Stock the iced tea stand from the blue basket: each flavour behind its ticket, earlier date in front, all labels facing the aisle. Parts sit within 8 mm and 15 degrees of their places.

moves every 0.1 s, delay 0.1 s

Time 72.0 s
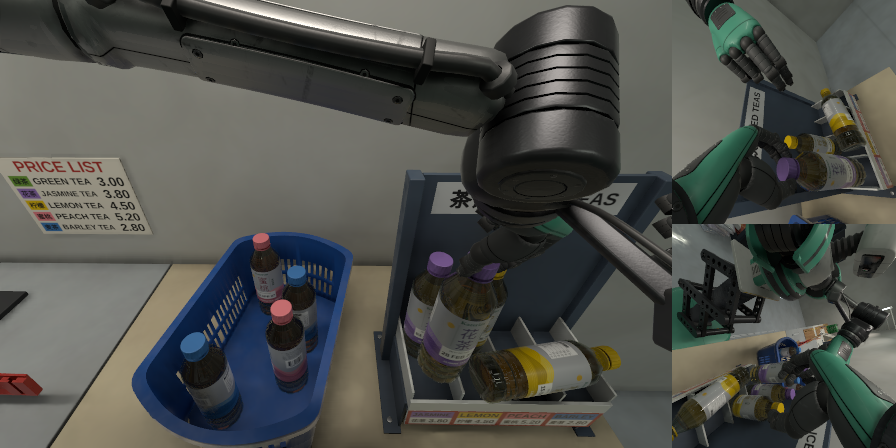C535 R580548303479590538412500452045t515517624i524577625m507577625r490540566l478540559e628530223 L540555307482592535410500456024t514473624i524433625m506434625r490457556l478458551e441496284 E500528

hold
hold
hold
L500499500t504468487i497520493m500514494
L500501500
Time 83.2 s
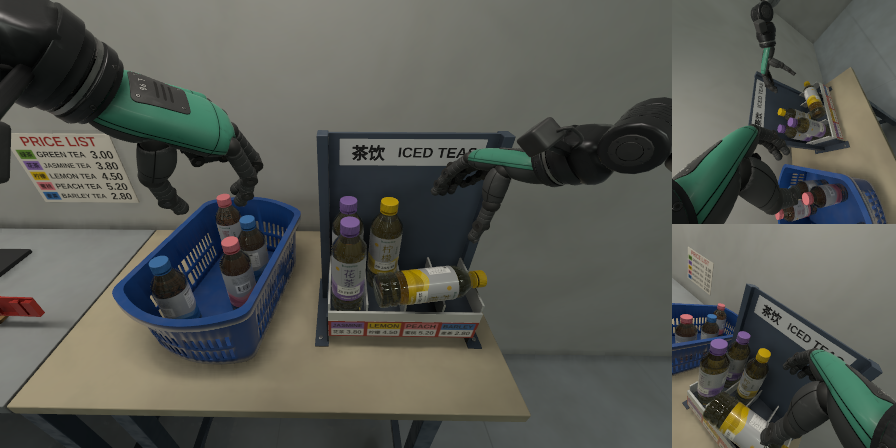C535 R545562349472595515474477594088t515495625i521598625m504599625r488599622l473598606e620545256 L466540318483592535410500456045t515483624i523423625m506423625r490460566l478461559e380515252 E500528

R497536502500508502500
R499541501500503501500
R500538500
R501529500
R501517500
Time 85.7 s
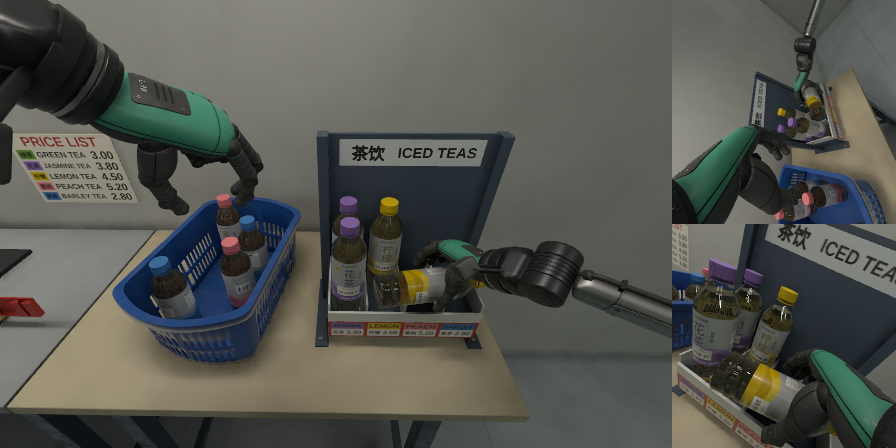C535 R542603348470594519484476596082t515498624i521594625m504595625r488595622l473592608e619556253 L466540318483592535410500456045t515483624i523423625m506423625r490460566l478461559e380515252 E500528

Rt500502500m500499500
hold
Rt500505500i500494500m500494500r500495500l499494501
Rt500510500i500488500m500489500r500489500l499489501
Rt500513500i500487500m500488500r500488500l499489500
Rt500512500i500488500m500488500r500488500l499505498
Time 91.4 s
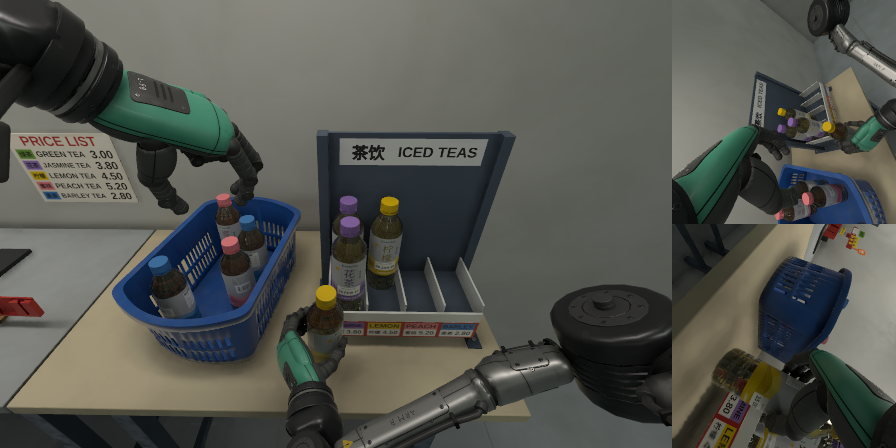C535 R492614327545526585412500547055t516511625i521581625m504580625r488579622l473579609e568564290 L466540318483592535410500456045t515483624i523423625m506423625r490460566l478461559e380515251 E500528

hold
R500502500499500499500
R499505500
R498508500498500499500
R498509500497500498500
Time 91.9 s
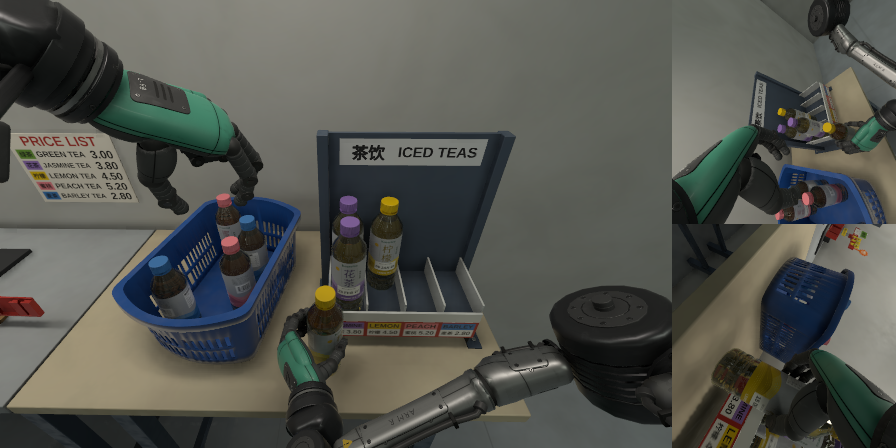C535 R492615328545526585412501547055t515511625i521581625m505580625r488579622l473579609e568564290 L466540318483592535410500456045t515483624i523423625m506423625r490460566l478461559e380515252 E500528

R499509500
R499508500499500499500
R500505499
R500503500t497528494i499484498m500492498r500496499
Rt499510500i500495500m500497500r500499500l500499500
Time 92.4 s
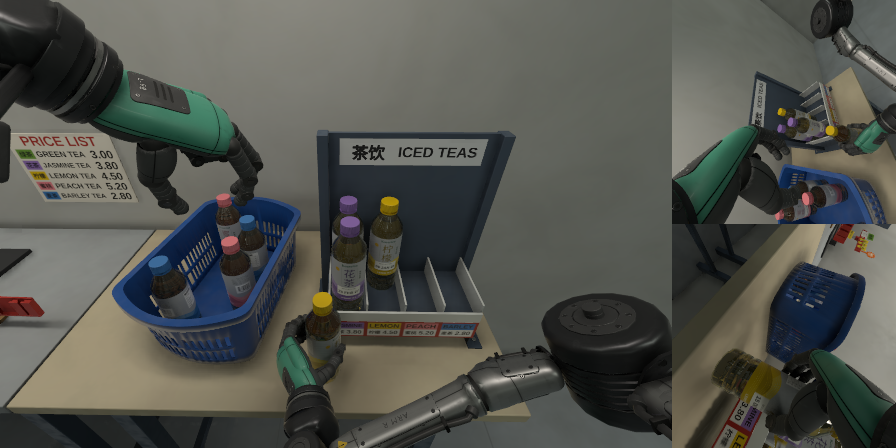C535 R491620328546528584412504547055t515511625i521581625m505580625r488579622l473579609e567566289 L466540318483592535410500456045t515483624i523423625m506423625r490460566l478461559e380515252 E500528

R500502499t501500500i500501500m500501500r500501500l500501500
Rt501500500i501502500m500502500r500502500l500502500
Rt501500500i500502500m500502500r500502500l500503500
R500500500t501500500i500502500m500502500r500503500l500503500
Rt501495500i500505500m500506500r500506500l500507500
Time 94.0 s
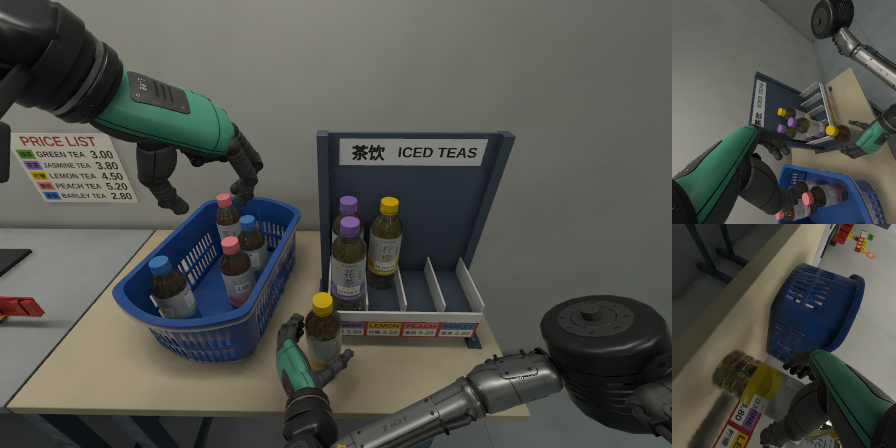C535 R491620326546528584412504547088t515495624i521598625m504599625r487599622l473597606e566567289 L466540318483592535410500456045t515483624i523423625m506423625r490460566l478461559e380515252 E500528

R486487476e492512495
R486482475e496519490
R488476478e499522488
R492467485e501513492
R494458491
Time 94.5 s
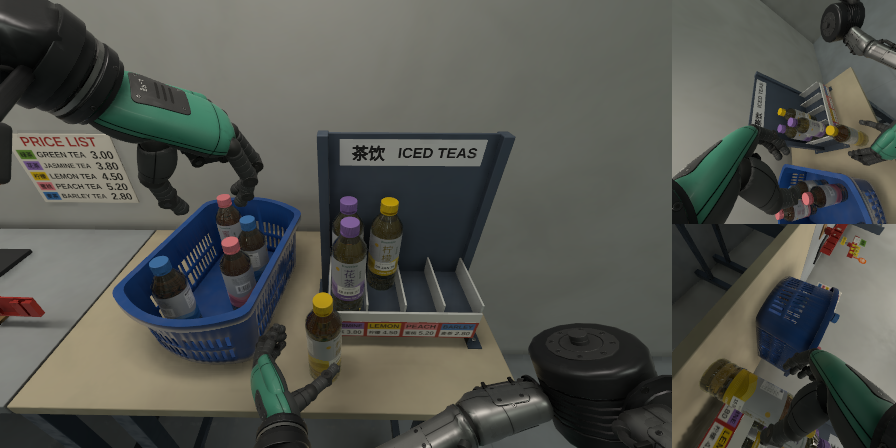C535 R485611315546528584412504547088t515495624i521598625m504599625r487599622l473597606e564573286 L466540318483592535410500456045t515483624i523423625m506423625r490460566l478461559e380515252 E500528

R497449496
R499446498500499499500
R501448501498497500500
R502454503496494502500e513480508
R505466505493488504500e529481504
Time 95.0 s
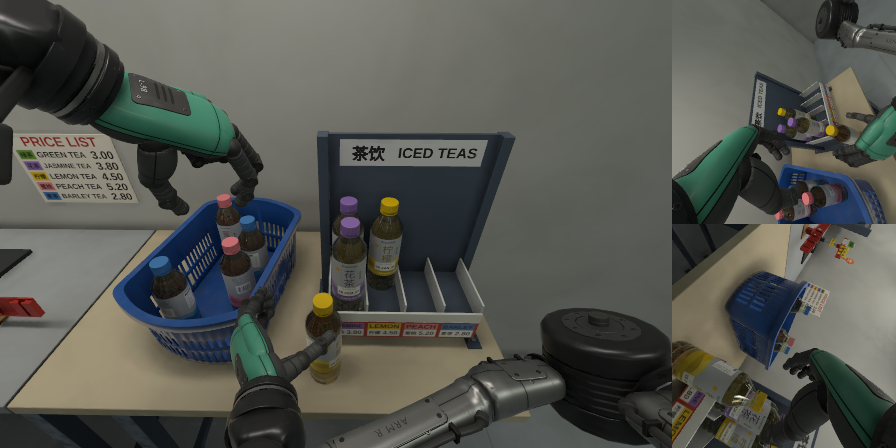C535 R484586314544530585411505544088t515495624i521598625m504599625r487599622l473597606e565569288 L466540318483592535410500456045t515483624i523423625m506423625r490460566l478461559e380515252 E500528

R508476507490483505500e544482497
R511485508486478505500e556483489
R511489509483475505500e560479482
R511493510482474504500e557475479
R511493512481474503500
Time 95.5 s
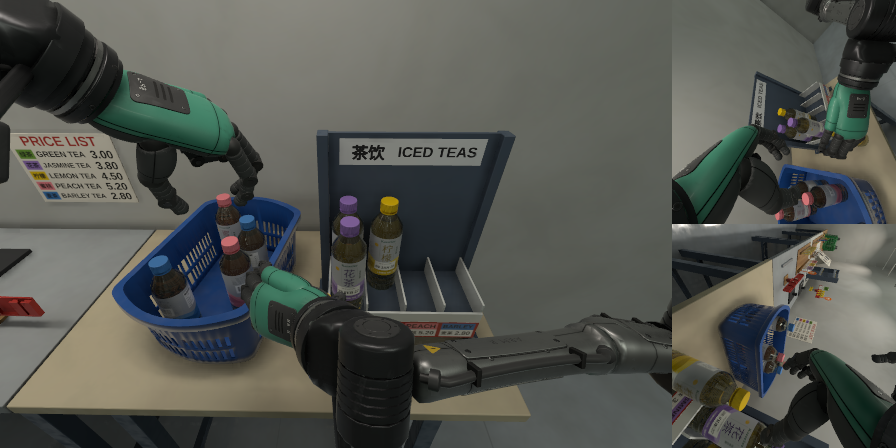C535 R487576318511552585401505510089t515495624i521598625m504599625r487599622l473597606e586559285 L466540318483592535410500456045t515483624i523423625m506423625r490460566l478461559e380516252 E500528

R510494512481474501500
R510492513482475500500e521475489
R509492514482475498500e509488496
R509493515482474496500e495495505
R508493515482473494500
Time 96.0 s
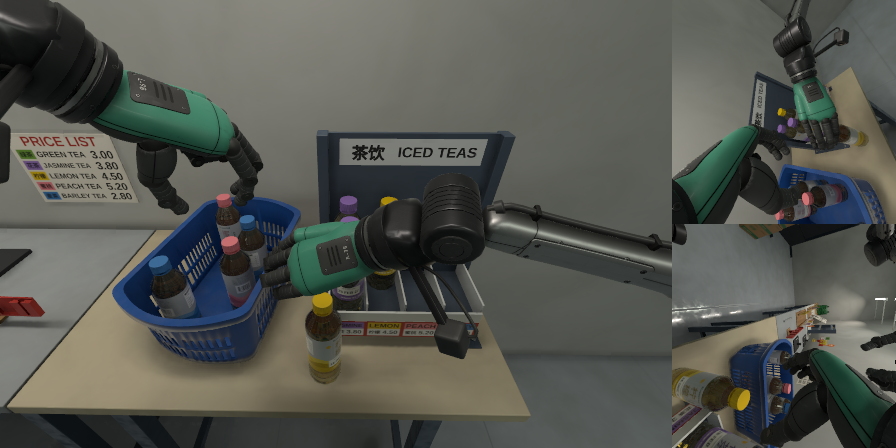C535 R491574324479576561407503464089t515495624i521598625m504599625r487599622l473597606e602547278 L466540318483592535410500456045t515483624i523423625m506423625r490460566l478461559e380515252 E500528

R507493515483473493500
R506494511486477493500
R504496508490483494500
R502498504495491496500
hold
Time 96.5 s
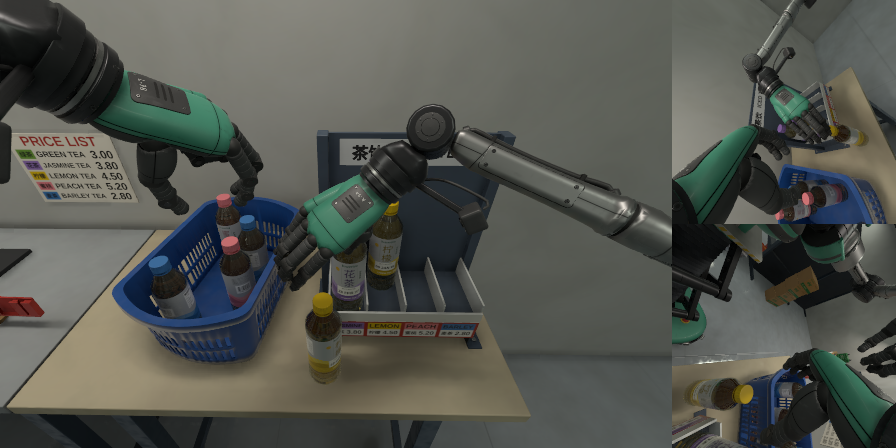C535 R494572328470590531427500431089t515495624i521598625m504599625r487599622l473597606e592546286 L466540318483592535410500456045t515483624i523423625m506423625r490460566l478461559e380515252 E500528

hold
hold
hold
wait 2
R500501500
hold
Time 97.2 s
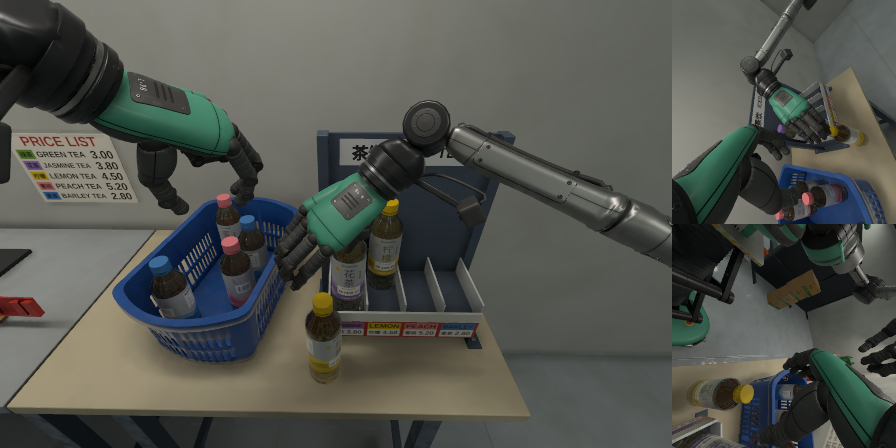C535 R494572329471591531428500431089t515495624i521598625m504599625r487599622l473597606e590546287 L466540318483592535410500456045t515483624i523423625m506423625r490460566l478461559e380515252 E500528

hold
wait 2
Rt500499500i501502500m500501500r500494500l500501500
Rt500496500i502505500m501503500r500469494l501484504
Rt500494499i502506499m502506500r501447473l505454496
Rt500494499i502505499m502507500r503450450l507442470
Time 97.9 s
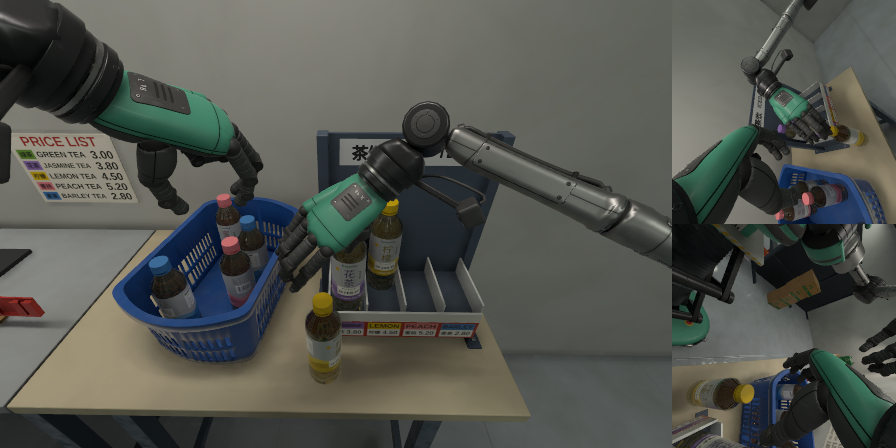C535 R494572329471591531428500431094t515492624i522602625m505600625r488580620l473589609e590546287 L466540318483592535410500456045t515483624i523423625m506423625r490460566l478461559e380515252 E500528

Rr501471455l505460452
Rr501493471l501485462
Rr501500493l499501480
Rr500500498l500501494
R500501499t500509501i500495501m500495500r500500497l501501496
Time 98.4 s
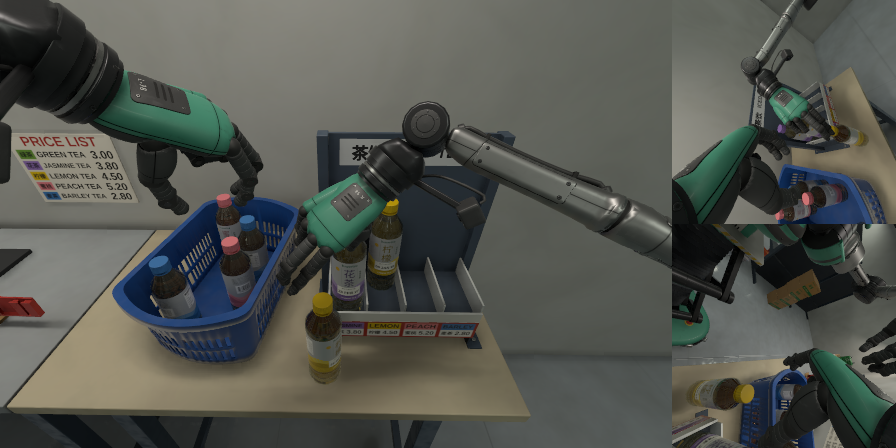C535 R494572329471591531428500431096t515488623i524606624m506606625r490540569l478539562e590546287 L466540318483592535410500456045t515483624i523423625m506423625r490460566l478461559e380515252 E500528

R500503499t500515501i500490501m500489500
R501507499t500515501i500488501m500488500
R501511499t500512500i500488500m500488500
R501513499t500512500i500489500m500488500
R500513500t500508500i500489500m500488500
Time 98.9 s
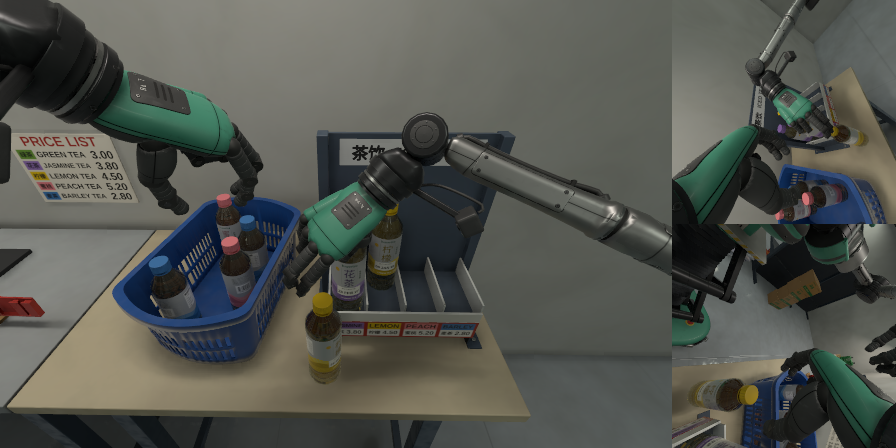C535 R494576328471591531428500431071t515505624i524591626m506592625r490540566l479539560e591547286 L466540318483592535410500456045t515483624i523423625m506423625r490460566l478461559e380515252 E500528

R500513500t500508500i500489500m500488500
R500513499t500505500i500496500m500495500
R501512499i500495500m500495500
R501510499t500501500i500498500
R500506499t501513498i499492499m500492498r500501498l500500498
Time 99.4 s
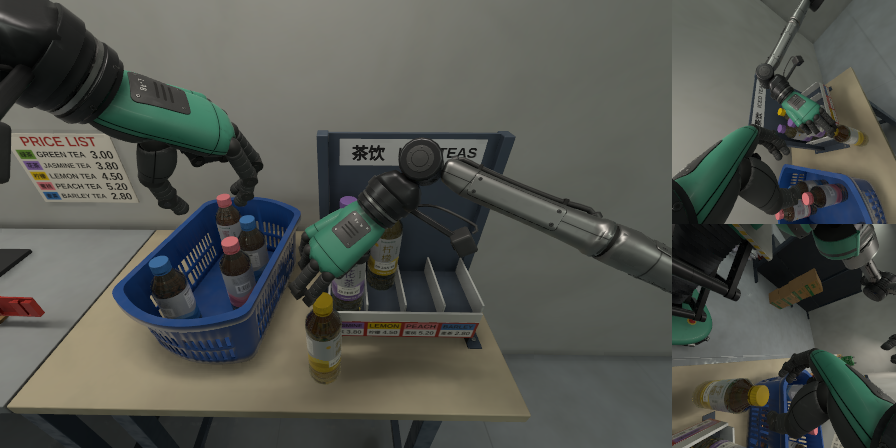C535 R494583328471591531428500431049t515515624i524579626m506579626r490540566l479539560e591550285 L466540318483592535410500456045t515483624i523423625m506423625r490460566l478461559e380515252 E500528

Rt500501500i500499500m500498500r500501500l500499500e501498500
R500500500l500500501
Rm500503501r500500501l500500501
Ri500501500
hold
hold
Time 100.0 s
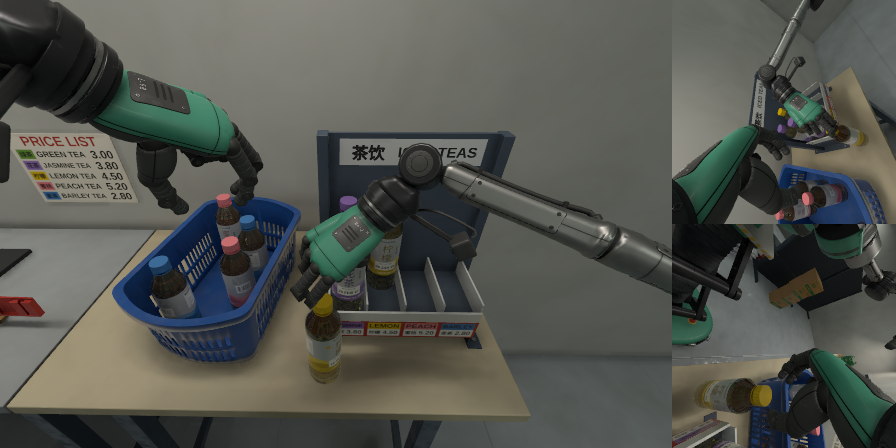C535 R494584328471591531428501431046t515517624i524578626m506577625r490540566l479539560e591550285 L466540318483592535410500456045t515483624i523423625m506423625r490460566l478461559e380515252 E500528

R499510501500499500500t500501500i500499500m500499500
R499520501t500502500i500498500m500498500
R499524502499499500500t500506500r500500499
R500521502500499500500t500502500i500498500m500498500r500500499
R499516501t500506500i500493500m500493500r500500499
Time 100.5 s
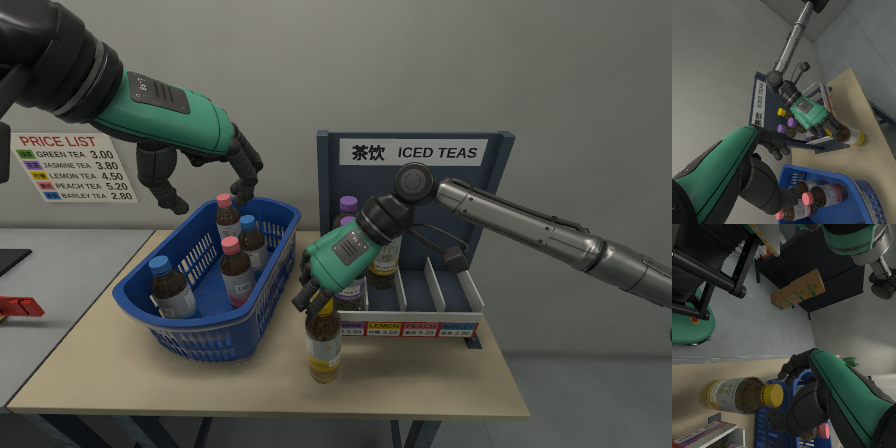C535 R494591329471591530429500430041t515520624i523576625m506576625r490540566l479539560e591553285 L466540318483592535410500456045t515483624i523423625m506423625r490460566l478461559e380515252 E500528

R500510500t500510500i500488500m500488500r500500501
R500504500t500504500i500496500m500496500r500500501
Rt501517496i499492498m500492497r500500499l500500498
Rt503532487i498486495m500486493r500500497
Rt505543479i498479492m499479490l501500497
Rt505541480r500500497
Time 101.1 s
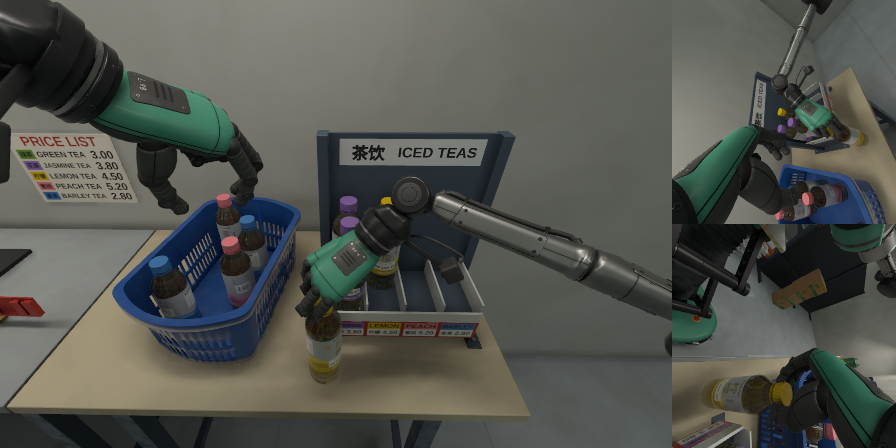C535 R494595329470591530429501429026t515527624i523568625m506568625r490540565l478539558e590555285 L466540318483592535410500456045t515483624i523423625m506423625r490460566l478461559e380515252 E500528

Rt505541480i497478492m499478490r500500497l501501497
hold
Rr500500497l500500498
Rt505540481r500500497l500500498
R500497500
R500492500t505538482i498479493m500479491r500501497l500501498
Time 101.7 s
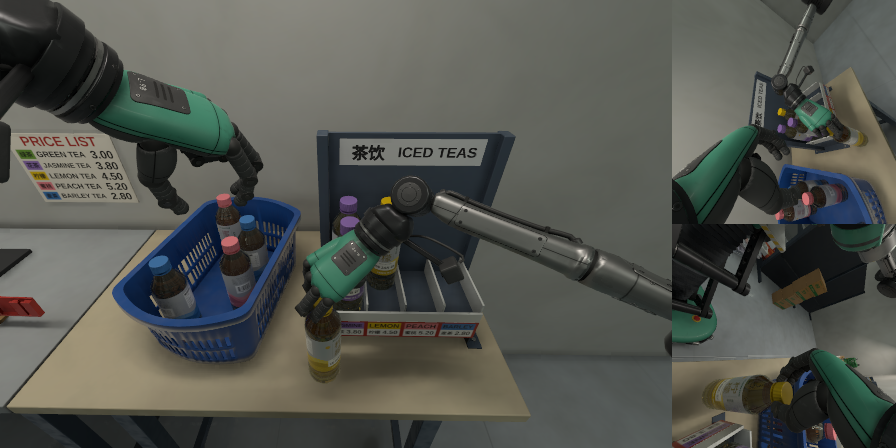C535 R494595329471591530429501429024t515529624i523567625m506568625r490540560l479540554e590555285 L466540318483592535410500456045t515483624i523423625m506423625r490460566l478461559e380515252 E500528

R500482500e501490502
R500471499t504537482i497480493m499480491l500501498
R500459499t504537483r500501499
R500448499t504535484i497481494m499481492l500501499
R500439499r499501499e496475507
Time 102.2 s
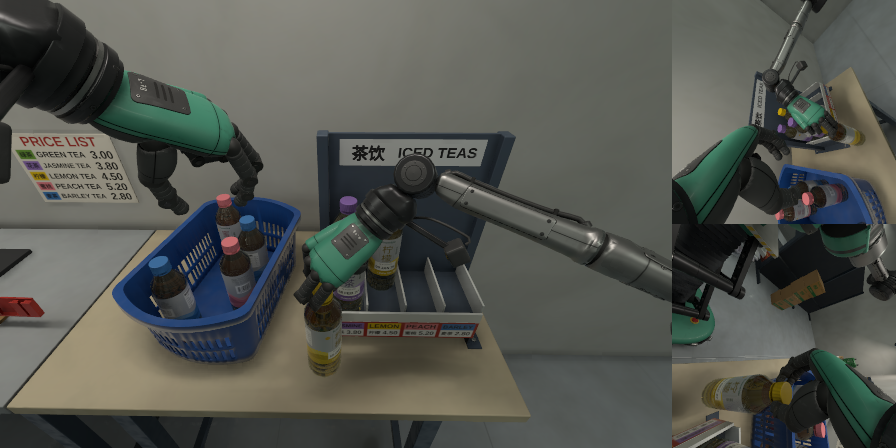C535 R494585329471591530429501429024t516528624i523568625m505568625r490541557l478541551e590551286 L466540318483592535410500456045t515483624i523423625m506423625r490460566l478461559e380515252 E500528

R500435499e495471507
R500433499t502535485m499482492r499501499e491469508
R501432499t501534486i497482494e491469506
R503437500500503500500t501533486m499483493e492471504
R507443502500508500500t501532487r500501500e496473501
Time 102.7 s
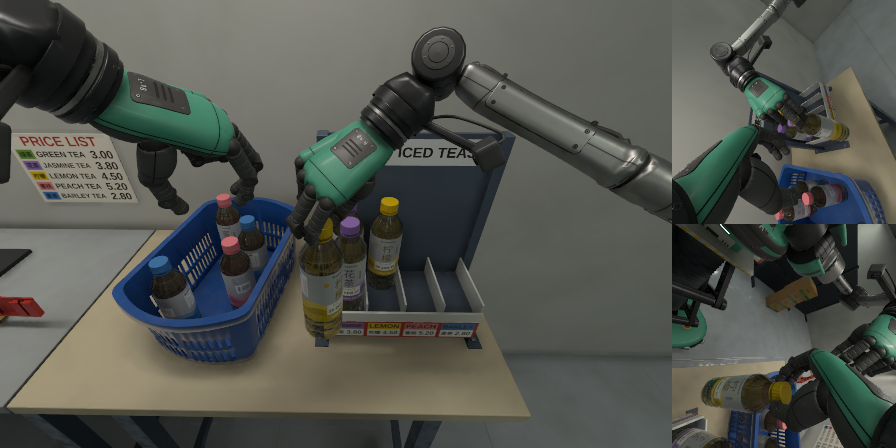C535 R494553329471591530429500430024t517528624i525568625m506568625r490542556l478542551e587537289 L466540318483592535410500456045t515483624i523423625m506423625r490460566l478461559e380515252 E500528

R512451505500514500500i497483494e504476496
R518458507500519500500e511479492
R523466510500525500500e517481488
R526473512500529500500e522483484
R528482513500532500500
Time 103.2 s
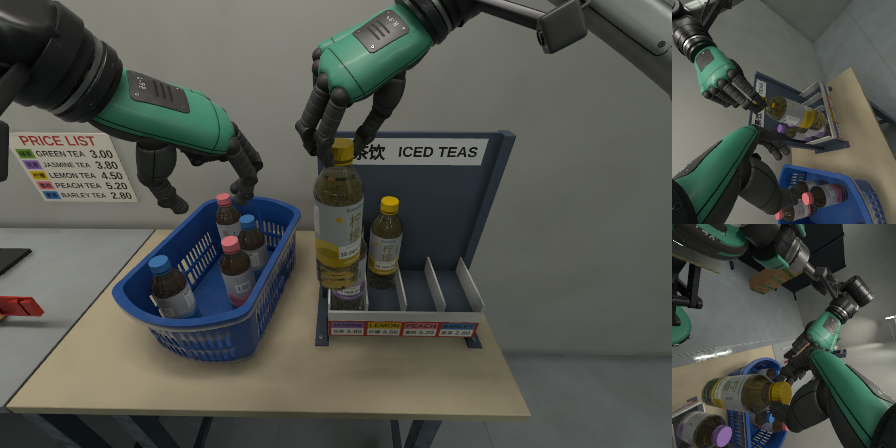C535 R501529332480591537413500451025t517528624i524567625m507568625r490543556l478542551e590525287 L466540318483592535410500456045t515483624i523423625m506423625r490460566l478461559e380515251 E500528

R529492513500533499500
R528502514500531499500t501533486
R525512514501529500500
R521524514500524500500
R517533513500519500500
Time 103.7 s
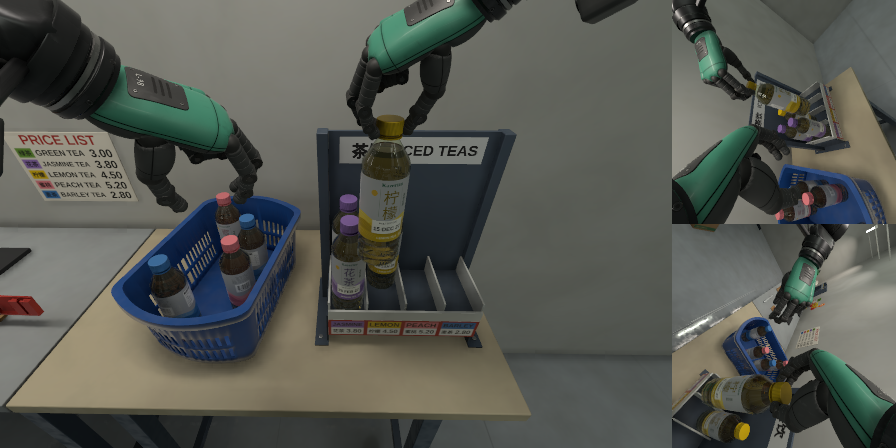C535 R516527340502591542400500505025t516528624i524567625m507568625r490543556l478542551e600521279 L466539318483592535410500456045t515483624i523423625m506423625r490460566l478461559e380515251 E500528

R511539513500513500500t502534485i497482494m498482492e511510492
R506540512500508500500
R503536509500504500500
R501532507
R500522505t502535484
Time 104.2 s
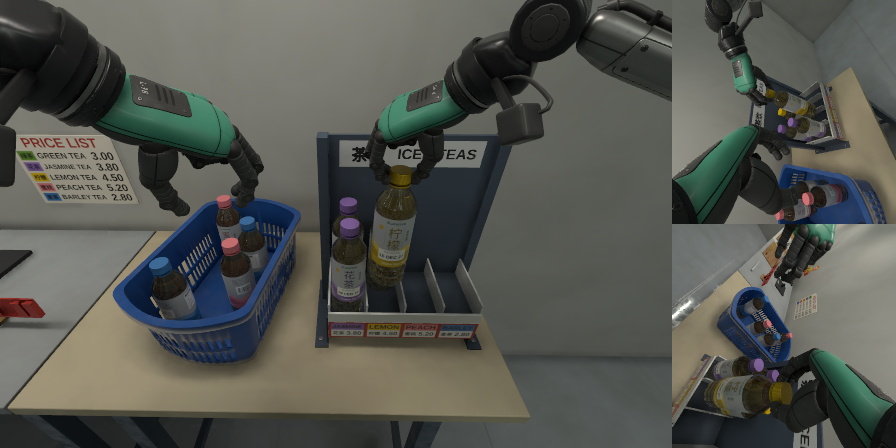C535 R522547347511591540403500526024t516528624i523567625m505567625r490543556l478542551e605528276 L466541318483592535410500456045t515483624i523423625m506423625r490460566l478461559e380516252 E500528

R500515504
R500507501
hold
hold
hold
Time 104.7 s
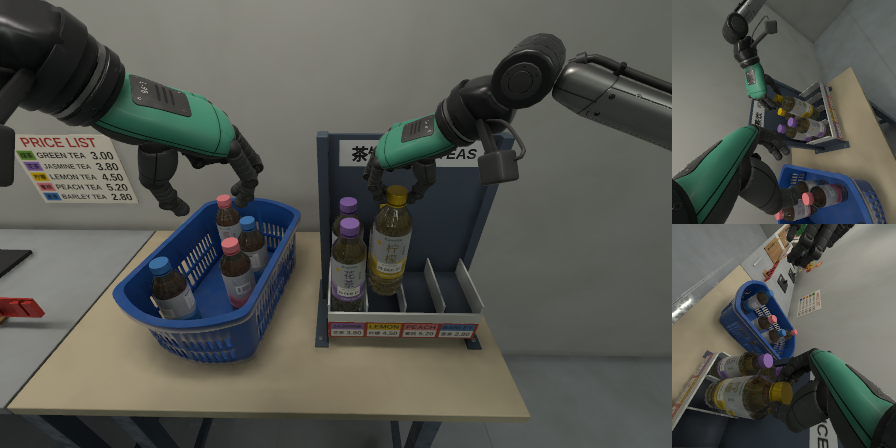C535 R522555349511591540404500526024t516528624i523568625m505567625r490543556l478542551e606531276 L466541318483592535410500456045t515483624i523423625m506423625r490460566l478461559e380516252 E500528

hold
hold
R500497499
R500496499
Rt501535485i498481494m501482492
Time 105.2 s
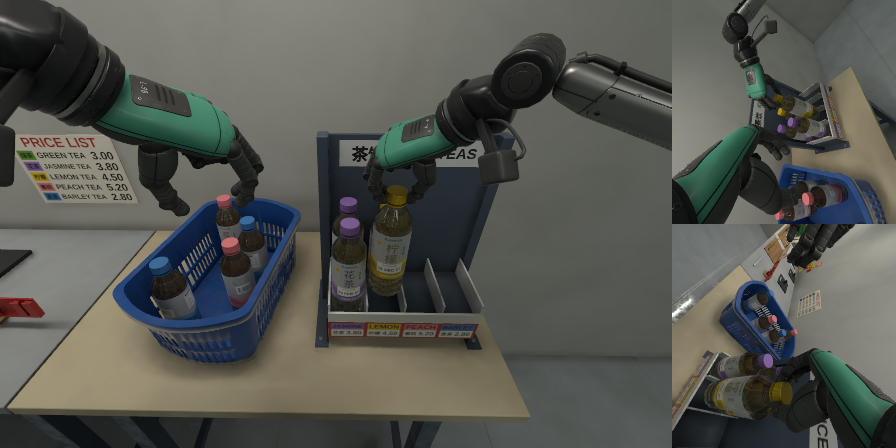C535 R522555349511591540403500526024t516528624i523568625m505567625r490543556l478542551e606531276 L466541318483592535410500456045t515483624i523423625m506423625r490460566l478461559e380516252 E500528

hold
hold
hold
R500499500t501534485i497482494m499482492
R500500501501499500500t501533486i498483494
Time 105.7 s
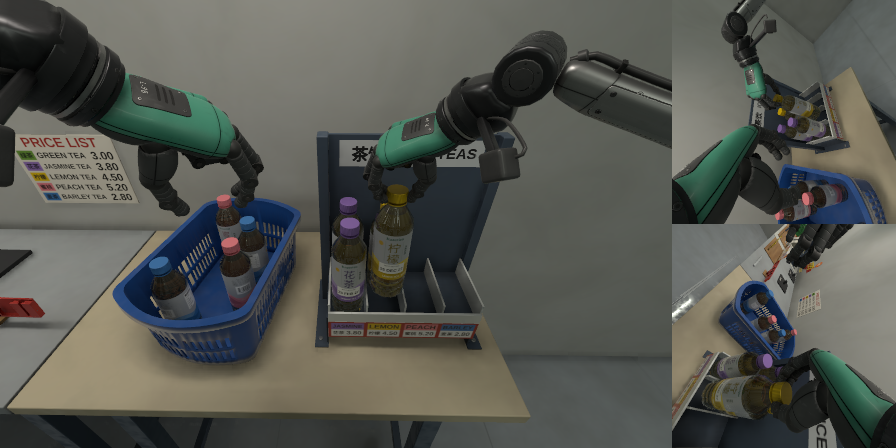C535 R522555349511591540403500526025t515528624i524567625m506568625r490543556l478542551e606531276 L466541318483592535410500456045t515483624i523423625m506423625r490460566l478461559e380516252 E500528

R501503501
R501506502500498500500
R501509502
R501512502500498500500t502532487i497484495m500483493
R501515501
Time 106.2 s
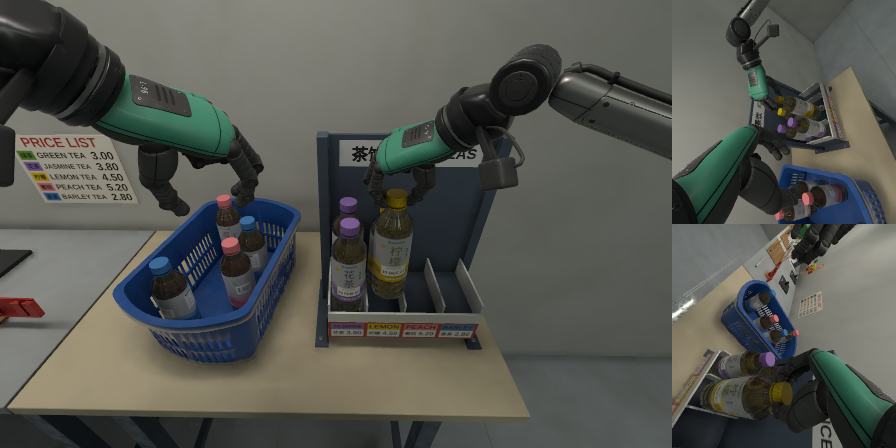C535 R523558350510591541403500524024t514528624i525567625m506568625r490543556l478542551e606532276 L466541318483592535410500456045t515483624i523423625m506423625r490460566l478461559e380516252 E500528

R500518500
R499518499
R500519498
R500515498t503531487m499483493e502503498
R501513498e502501498
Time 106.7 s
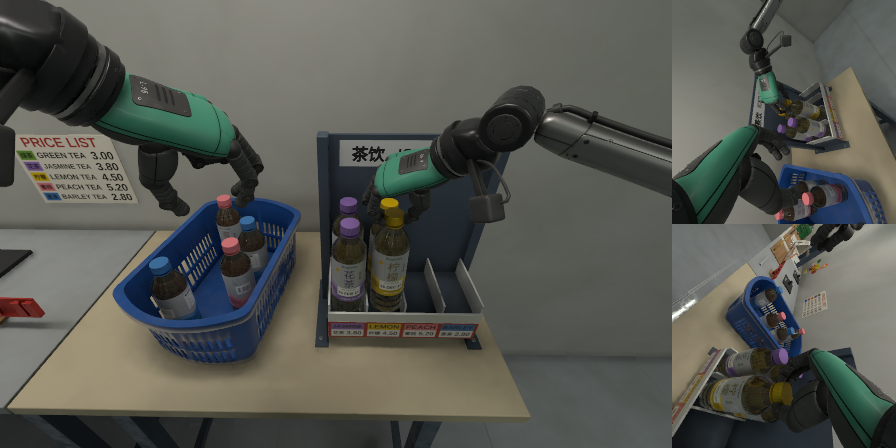C535 R523568351510591541403500523025t514528624i525567625m507568625r490543556l478542551e607536275 L466541318483592535410500456045t515483624i523423625m506423625r490460566l478461559e380516252 E500528

R500507499t504531488i497485495m499484493
R500506499t503524492i498488497m499488495
Rt500508498i499496499m500496499
R500501499t499500500i500501500m500501500
Rt500499500i500501500
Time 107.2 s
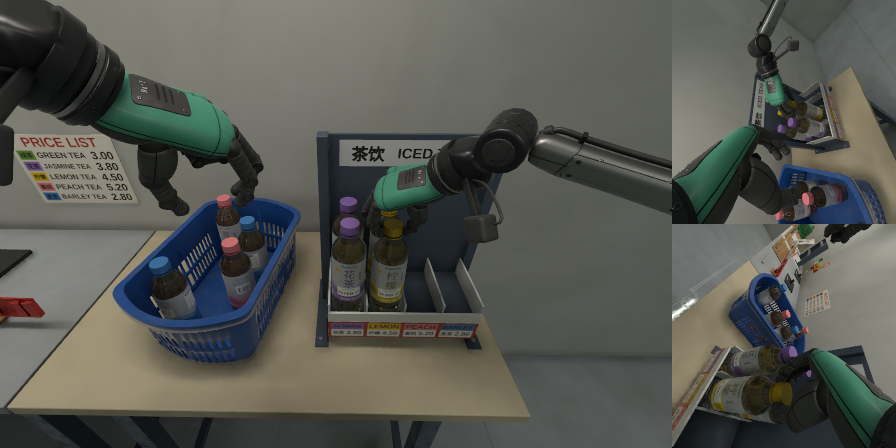C535 R523572351510590541403500523026t514527624i525567625m506568625r490543556l478542551e607537275 L466540318483592535410500456045t515483624i523423625m506423625r490460566l478461559e380516252 E500528

Rt500499500i500502500m500502500
Rt500499500i500503500m500502500
Rt501494500i500506500m500506500r500499501l500499501
Rt501493500r500500503
Ri499503500m500502500r500499504l501498505
